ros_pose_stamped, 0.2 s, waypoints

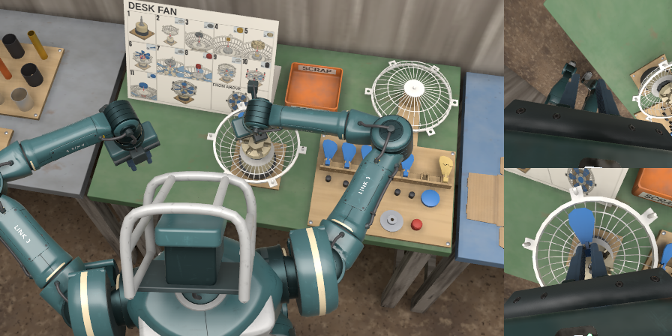R 495 -154 136, 33 6 -94, 19 -98 1, 11. L 407 125 228, 1 1 -100, 33 -94 0, 29. Base. Camera -296 -85 1574, 43 -3 -90, -15 -99 -4
right_pose: {position: {x: 0.4952, y: -0.1537, z: 0.1357}, orientation: {x: -0.981, y: -0.093, z: -0.170, w: 0.013}}
right_gripper: {position: 0.0112}
left_pose: {position: {x: 0.4065, y: 0.1255, z: 0.2281}, orientation: {x: -0.986, y: -0.169, z: -0.005, w: 0.002}}
left_gripper: {position: 0.0292}
base: {forward: 0.0000, left: 0.0000, turn_left: 0.000}

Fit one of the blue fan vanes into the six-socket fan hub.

right_pose: {position: {x: 0.4952, y: -0.1536, z: 0.1322}, orientation: {x: -0.981, y: -0.093, z: -0.170, w: 0.013}}
right_gripper: {position: 0.0001}
left_pose: {position: {x: 0.4066, y: 0.1251, z: 0.2279}, orientation: {x: -0.986, y: -0.169, z: -0.005, w: 0.002}}
